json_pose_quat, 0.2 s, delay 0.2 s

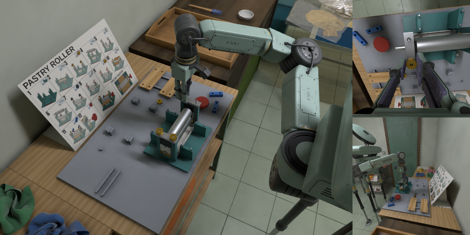R 625 -162 176, 0 0 -100, 10 99 0, 22. Camera 345 428 845, 29 -56 -77, -88 -47 0
{"arm": {"position": [0.625, -0.162, 0.176], "rotation": [0.002, 0.051, 0.999, 0.002], "gripper": 0.022}}

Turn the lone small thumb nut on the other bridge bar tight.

{"arm": {"rotation": [0.003, 0.051, 0.999, 0.000], "gripper": 0.015}}
